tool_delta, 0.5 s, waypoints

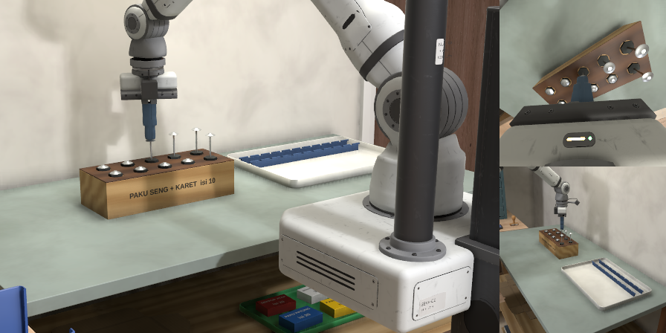R -202 373 1650, 0 100 1, 99 0 16, 0. Base. Camera 506, 0 26 97, 100 0 0

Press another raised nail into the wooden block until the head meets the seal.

R500500534499499500501 B500500500
